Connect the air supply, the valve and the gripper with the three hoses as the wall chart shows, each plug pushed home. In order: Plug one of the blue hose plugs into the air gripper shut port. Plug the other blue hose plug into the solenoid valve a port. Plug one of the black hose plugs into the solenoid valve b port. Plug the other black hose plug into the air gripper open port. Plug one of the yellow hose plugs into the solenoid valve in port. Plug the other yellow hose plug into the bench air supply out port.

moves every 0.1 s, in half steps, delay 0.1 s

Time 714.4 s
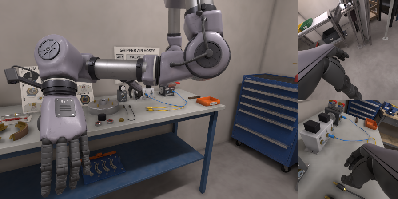C518 R474590533484597517595511530024t515527624i522566626m505566625r489540566l473538559e528513493 L453560321479598502447487584096t515512623i526395624m505394625r484394622l460398603e531509350

R475526475467508473500
R484522487479506479500
R494514494488504488500
hold
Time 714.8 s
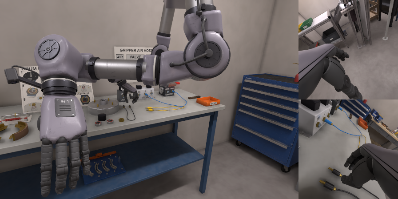C518 R470595529498600501597501524024t515527624i522566626m505566625r489540566l473538559e515512495 L452560321479598502447487584096t515512623i526395624m505394625r484394622l460398603e531509350

hold
R500500500
hold
R498506506
R495516518500502500500
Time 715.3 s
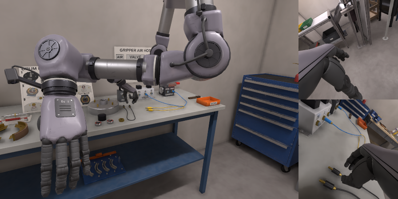C518 R470595529499600500597501524024t515527624i522566626m505566625r489540566l473538559e513512495 L453560321479598502447487584096t515512623i526395624m505394625r484394622l460398603e531509350

R493522524
R495526520500502502500
R498528510
R500526504
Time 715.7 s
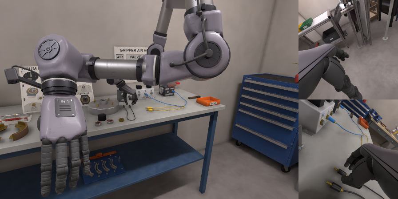C518 R469600533499600500597501523024t515527624i522566626m505566625r489540566l473538559e508511497 L452560321479598502447487584096t515512623i526395624m505394625r484394622l460398603e531509350

R498516500
hold
hold
R500500500
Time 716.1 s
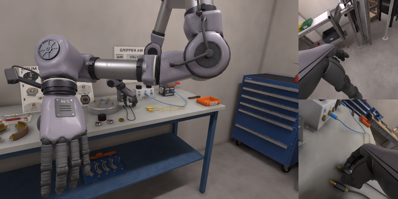C518 R469603533498600500597502523024t515527624i522566626m505566625r489540566l473538559e505510498 L453560321479598502447487584096t515512623i526395624m505394625r484394622l460398603e531509350

hold
Rt500502501i500495500m500496500
Rt500504501i499494500m500495500
Rt500504500i499494500m500495500
Rt500506500i499493500m500495500
Rt500506500i499494500m500495500
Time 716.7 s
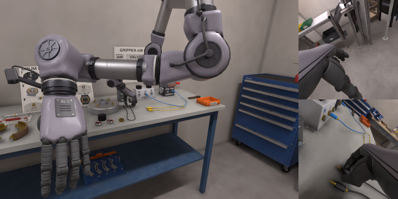C518 R469603533498600500597502523016t515530625i522560626m505562625r489540566l473538559e505510498 L453560321479598502447487584096t515512623i526395624m505394625r484394622l460398603e531509350

Rt500505500i499493500m500495500
Rt500505498i500495498m500498499
R500502500t501515494i499491496m500494496r500501498l500500499
Rt503525490i499488494m500490494r500500497l500500497
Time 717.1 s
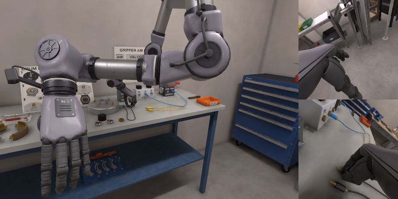C518 R469603533498600500597502523010t515532625i521556627m505558626r489540566l473538559e506510498 L453560321479598502447487584096t515512623i526395624m505394625r484394622l460398603e531509350

Rt504527489i499487494m500489495r500500497
R504488502i499486494r500500497
R510466506r500500497l500500498
R529448519506498504500r500500497l500500498
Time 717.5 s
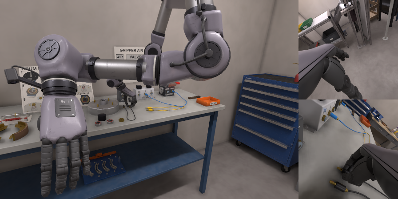C518 R469603533498600500597502523008t515534624i521556626m505557625r489540562l473538556e506511498 L452560321479598502447487584096t515512623i526395624m505394625r484394622l460398603e531509350

R553440532516494511500r500501497l500500498
R578444545527492515500r500501497l500501498
R592456556535490515500
R599470566534488507500r500501498l500501498
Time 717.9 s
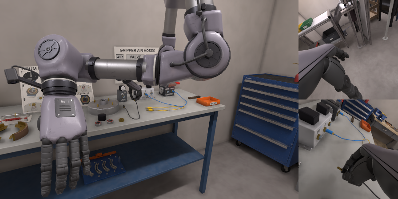C518 R479591540491599511596506526008t515534624i521556626m505557625r488541558l473538554e528512500 L453560321479598502447487584096t515512623i526395624m505394625r484394622l460398603e531509350

R599482574526488497500
R595494582512488488500
R591506586497486484500r500501499l500501499
R578514589481486483500
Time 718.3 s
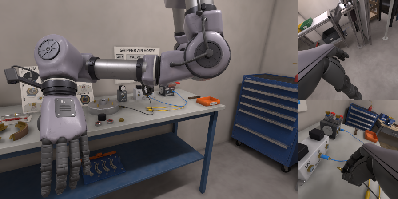C518 R500586555490596527593500536008t515534624i521556626m505557625r488542556l473539552e549507507 L453560321479598502447487584096t515512623i526395624m505394625r484394622l460398603e531509350

R561524587467488485500
R535526571464490489500
R514524553474492493500
R503518530486496497500
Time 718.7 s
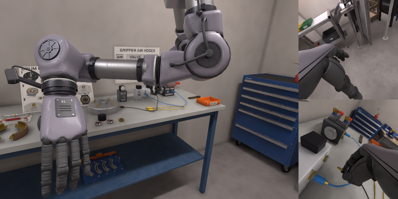C518 R513591572498600507589498545008t515534624i521556626m505557625r488543556l472540551e551499524 L453560322479598502447487584096t515512623i526395624m505394625r484394622l460398603e531509350

hold
R500502502498500500500
R500500500
hold
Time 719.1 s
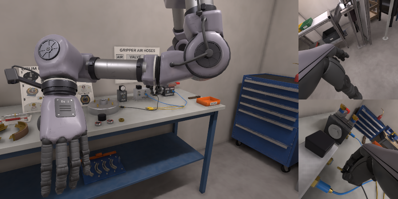C518 R514594576500600500589500546008t515534624i521556626m505557625r488543556l472540551e548499527 L453560321479598502447487584096t515512623i526395624m505394625r484394622l460398603e531509350

hold
hold
R496500508500502500500
R493500518500506500500
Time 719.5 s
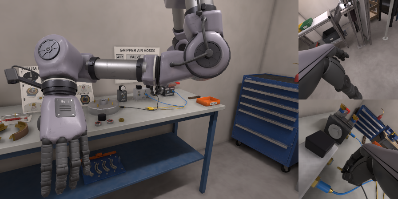C518 R514594576500600500589500546008t515534624i521556626m505557625r488543556l472540551e548499527 L453560321479598502447487584096t515512623i526395624m505394625r484394622l460398603e531509350

R491498522
R493498516
R494500510
R496500510
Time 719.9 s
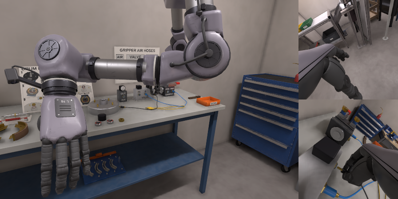C518 R512594580499600500590500544008t515534624i521556626m505557625r488543556l472540551e545499529 L453560321479598502447487584096t515512623i526395624m505394625r484394622l460398603e531509350

R494500510
R494500508
R492498508
R492496508502500500500
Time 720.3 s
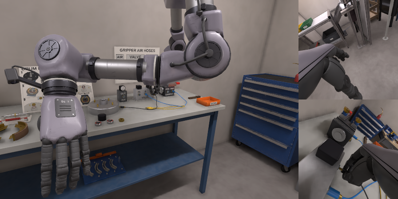C518 R511594581500600500590500544008t515534624i521557626m505557625r488543556l472540551e543499529 L453560321479598502447487584096t515512623i526395624m505394625r484394622l460398603e531509350

R492496510
R490498512
hold
hold
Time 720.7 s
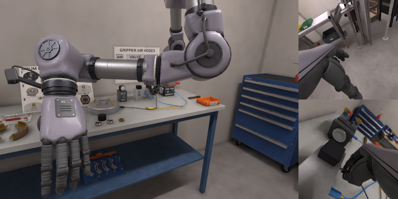C518 R510594582500600500590500544008t515534624i521557626m505557625r488543556l472540551e541499530 L453560321479598502447487584096t515512623i526395624m505394625r484394622l460398603e531509350

hold
Rt505530487i498481492m500487493
Rt507543475i498474487m500480488r500500501
R490496508t508547470i498471485m500477486
R488496512t508547469i498470484
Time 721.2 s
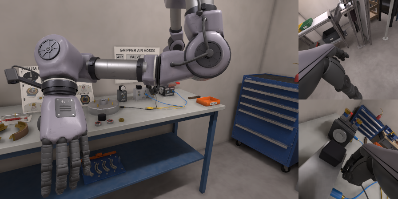C518 R510594583500600500590500544007t515535624i521557626m505557625r488543556l472540551e541499530 L453560321479598502447487584096t515512623i526395624m505394625r484394622l460398603e531509350

R483496513t509547470m500476486r500500499
R481494515m500476485
R479492517
R479492519
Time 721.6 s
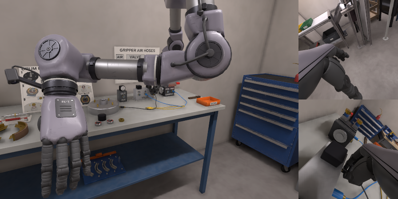C518 R510594583501600500590499543006t514536623i521557626m505557625r488543556l472540551e539500530 L453560321479598502447487584096t515512623i526395624m505394625r484394622l460398603e531509350

R477492519
R477492517
R477494517
R477494517
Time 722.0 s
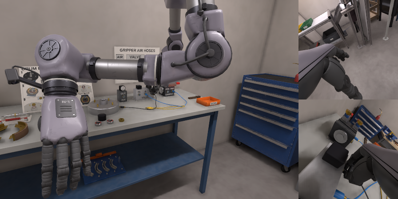C518 R510594584501600499590499543005t512537623i521557626m505557625r488543555l472540551e538500530 L453560321479598501447487584096t515512623i526395624m505394625r484394622l460398603e531509350

Rt511546470
hold
hold
Rt510534478i498475487m500478487
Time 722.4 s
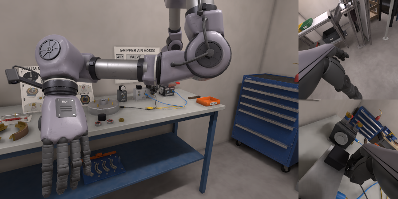C518 R509592586502600500590498543000t513551618i521553625m505555624r488543555l472540551e538499531 L453560321479598502447487584096t515512623i526395624m505394625r484394622l460398603e531509350

Rt507524485i498479490m500481490r500500501
R480506501t507521488i498481491m500483491
R488502500t505512494i499488495m500489494r500499503l500500502
R496500498t504495502i500502499m500501499r500499505l500499504
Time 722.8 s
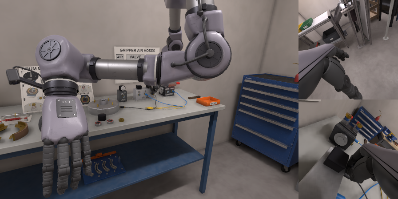C518 R509592586502600501590498543000t512550619i521551625m505554624r488543556l472540551e538499531 L453560321479598502447487584096t515512623i526395624m505394625r484394622l460398603e531509350

R498496498t503481505i501512500m500509501r500498509l500499504
R498492498t502480505i501512501m500509501r500498507l500499505
R500490500m500507501r500499505l500499504
R502492498l500499504
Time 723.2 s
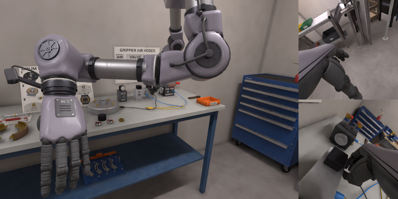C518 R509591585500600501590500544014t515533624i522562625m505563625r489540565l473538557e541498532 L453560321479598502447487584096t515512623i526395624m505394625r484394622l460398603e531509350

R504498492i500501500
R507504486498498500500
R507508484
R505510486
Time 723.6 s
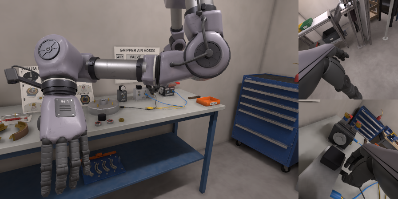C518 R510590583500600500590500545020t515530624i522564625m505564625r489540566l473538560e543498532 L453560321479598502447487584096t515512623i526395624m505394625r484394622l460398603e531509350

R502512490
R502514492
R502514496
R500512500
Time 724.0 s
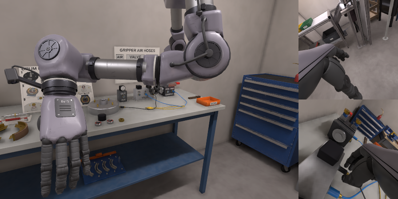C518 R511594581500600500590500545020t515529624i522564625m505564625r489540566l473538560e543499529 L453560321479598502447487584096t515512623i526395624m505394625r484394622l460398603e531509350

hold
R500502500
hold
hold
R500500502t500502500i500498500m500499500
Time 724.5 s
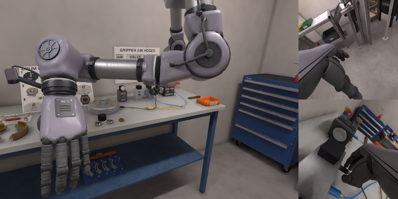C518 R511594582500600500590500545020t515529624i522564625m505564625r489540566l473538560e542500529 L453560321479598502447487584096t515512623i526395624m505394625r484394622l460398603e531509350

R498500504t500505500i499494500m500495500
hold
R498500502t500505500i499494500m500495500
R496500502t500504500i500499499m500495500
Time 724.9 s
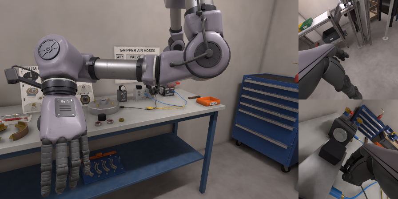C518 R511594582500600500590500545011t515533624i522560626m505559625r489540566l473538560e541500529 L453560321479598502447487584096t515512623i526395624m505394625r484394622l460398603e531509350

R494500504t500499500m500495500
R490498506t502510497i499492498m500496498r500500499l500500499
R486496507t504529487i498482494m500487492r500500497l500500498
R484496509502498500500t507545473i498473488m500478486l500500497
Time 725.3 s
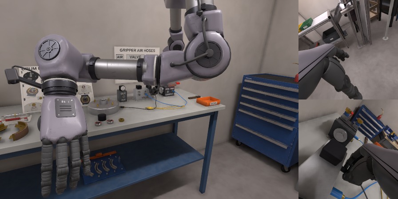C518 R510594582500600500590500544009t514535624i522559626m505558626r489540566l473538559e540500529 L453560321479598502447487584096t515512623i526395624m505394625r484394622l460398603e531509350

R481494513502498500500t508547469i498471485m500475484r500500497
R481492513t509545470r500500497l500500498
R479492513t509544471i498470484l500500498
Rr500500497l500500498
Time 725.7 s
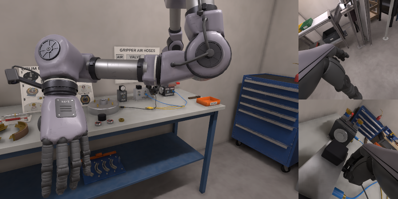C518 R510594583501600499590499544006t514538623i522560626m505559625r489540561l473538556e539500529 L453560321479598502447487584096t515512623i526395624m505394625r484394622l460398603e531509350

R479494513l500500498
Rt509543472r500501497l500501498
hold
Rt509544471i498471485m500475485r500501498l500501498
hold
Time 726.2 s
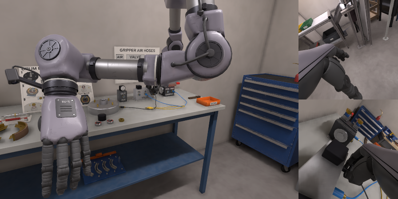C518 R510594583502600499590499544006t513538623i522560626m505559626r488541557l473539553e538500529 L453560321479598502447487584096t515512623i526395624m505394625r484394622l460398603e531509350

R482494511r500501498l500501498
R488496508
R494498502
R500500498
R504502494
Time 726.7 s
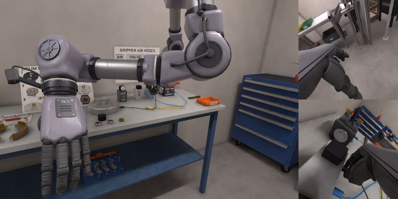C518 R510594583501600500590499544006t514538623i522560626m505559626r488542556l472540551e539500529 L453560321479598502447487584096t515512623i526395624m505394625r484394622l460398603e531509350

R504504494
hold
hold
R500502496t506535481i498477490m500481490
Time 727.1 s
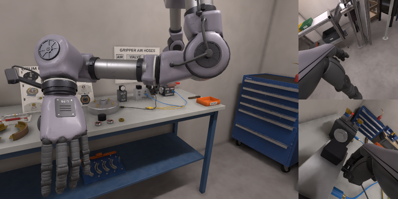C518 R510594583500600501589500545006t514538623i522560626m505558625r488542556l472540551e540500529 L452560322479598502447487584096t515512623i526395624m505394625r484394622l460398603e531509350

R500500498t502513495i499492497m500493497
R500500498t500499500i500501500m500501500
hold
R500498498
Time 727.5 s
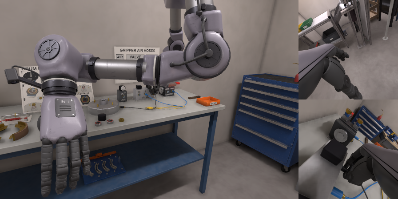C518 R510594582500600500589500545010t514536623i522561626m505560626r488542556l472540551e540500529 L453560321479598502447487584096t515512623i526395624m505394625r484394622l460398603e531509350

R498494498t500500499i500500499m500500499
R495478486t500498499i500502499m500502499
R487462469504496500500t500493500i501505499m500506499r500499503l500499502
R472458447518486503500t500492501i501505499m500506500r500499505l500499504
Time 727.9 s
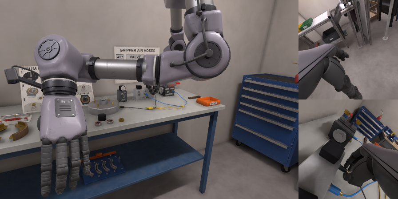C518 R509590579500600502589499546015t514534623i522564625m505563625r488542556l472539552e545499529 L453560322479598502447487584096t515512623i526395624m505394625r484394622l460398603e531509350

R455466426532476507500i500503500m500503500r500499506l501498505
R442480410542470512500i500500501r500499506l500499505
R434490407547464514500t501499501i500499500r500499505l500499504
R426498405537460514500l500500503
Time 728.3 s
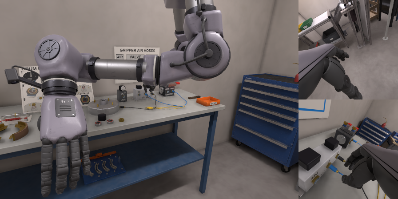C518 R497584563490595528578489562024t514528624i522567626m505566625r489540564l473538558e550506509 L453560321479598502447487584096t515512623i526395624m505394625r484394622l460398603e531509350

R418506403526456511500r500500502
R414514408510454506500r500500501
R414520408498452500500
R417522419484452487500i500499500
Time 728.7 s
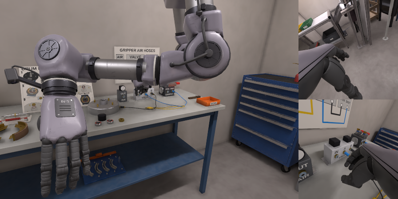C518 R481586546477592533558486580024t515528624i522566625m505566625r489540566l473538559e548510493 L453560321479598501447487584096t515512623i526395624m505394625r484394622l460398603e531509350

R425526431473456475500
R436526449469462469500
R451526464471468467500
R469524477477474473500
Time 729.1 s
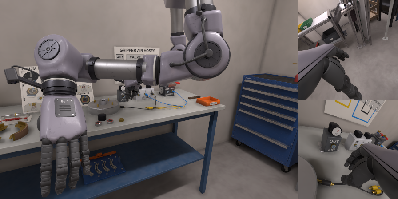C518 R466592532489599509529494596023t515528624i522566625m505566625r489540566l473538559e538512486 L452560321479598502447487584096t515512623i526395624m505394625r484394622l460398603e531509350

R483518485485482481500
R492510494492490490500
hold
hold
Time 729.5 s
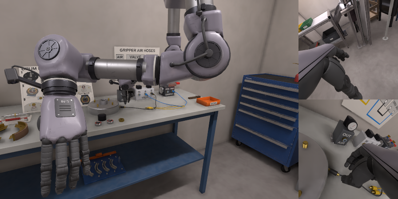C518 R463595529500600499518501598023t515528624i522566625m505566625r489540566l473538559e531513486 L452560321479598502447487584096t515512623i526395624m505394625r484394622l460398603e531509350

R500500500
R496502500
R484504499500496500500
R472508501500492502500
R470516501498490502500
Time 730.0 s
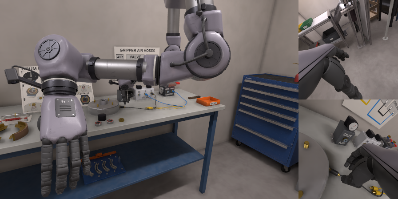C518 R462595529500600499517501599023t515528624i522566625m505566625r489540566l473538559e530513486 L453560321479598502447487584096t515512623i526395624m505394625r484394622l460398603e531509350

R476522501498492500500
R486524501500496500500
R494522500
R500522500
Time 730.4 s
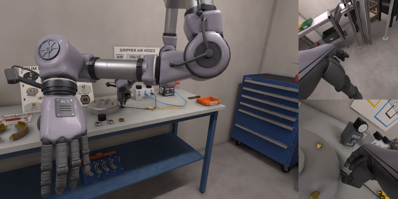C518 R457600529500600499511501599023t515528624i522566625m505566625r489540566l473538559e524513487 L452560321479598502447487584096t515512623i526395624m505394625r484394622l460398603e531509350

R500520500
R500512500
hold
hold
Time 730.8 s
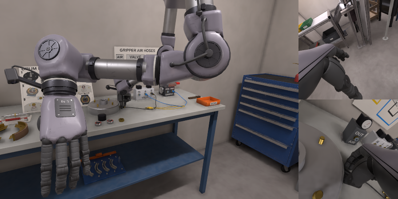C518 R457603529499600499511501599023t515528624i522565625m505566625r489540566l473538559e522513487 L453560321479598502447487584096t515512623i526395624m505394625r484394622l460398603e531509350

Rt500504500i500498500m500497500
R500500500t500505500i500496500m500496500
Rt500505500m500496500
Rt500505500i500496500m500496500
Rt500505500i500496500m500496500
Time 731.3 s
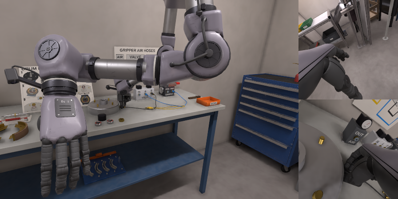C518 R457603529499600499511501599015t515532625i522562625m505562625r489540566l473538559e522513487 L453560321479598502447487584096t515512623i526395624m505394625r484394622l460398603e531509350

Rt500505500i500496500m500496500
Rt500501499i500499500m500499500
Rt501511496i500496498m500496498r500500499l500500499
Rt502520492i499492497m500492496r500500497l500500497
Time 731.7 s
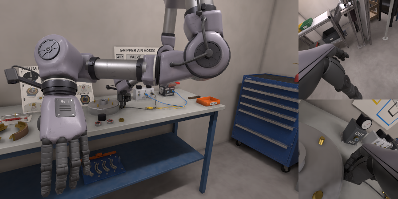C518 R457603529499600499511501599011t515534625i522560626m505560626r489540566l473538559e522513487 L452560321479598502447487584096t515512623i526395624m505394625r484394622l460398603e531509350

Rt503526489i499488495m500489494
R506488500t503524490m500489494r500500497
R514468503r500500497l500500498
R528446505l500500498
